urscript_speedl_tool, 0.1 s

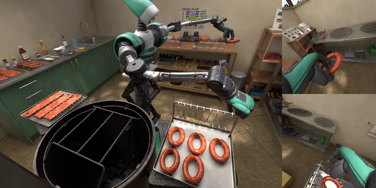R 363 407 440, 16 94 31, 90 -1 -43, 5, tips 15 33 125, 16 61 125, 6 44 74, -10 40 66, -21 39 59. L 730 349 1252, 14 94 -32, -98 10 -15, 19, tips 15 -30 125, 24 -64 126, 6 -63 125, -10 -42 56, -22 -42 51. Base. Camera 1566, -3 56 83, 100 6 0

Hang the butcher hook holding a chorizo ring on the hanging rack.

speedl(in_tool([-0.007, 0.008, 0.109, -0.03, -0.01, -0.03]), a=5) # right
rq_move(243) # right
set_thumb([0.000, 0.000, 0.000]) # right
set_index([0.000, 0.000, 0.000]) # right
set_middle([0.000, 0.000, 0.000]) # right
set_ring([0.000, 0.000, 0.000]) # right
set_little([0.000, 0.000, 0.000]) # right
speedl(in_tool([0.000, 0.000, 0.000, 0.00, 0.00, 0.00]), a=5) # left
rq_move(244) # left
set_thumb([0.000, 0.000, 0.000]) # left
set_index([0.000, 0.000, 0.000]) # left
set_middle([0.000, 0.000, 0.000]) # left
set_ring([0.000, 0.000, 0.000]) # left
set_little([0.000, 0.000, 0.000]) # left
set_base([0.000, 0.000, 0.00])
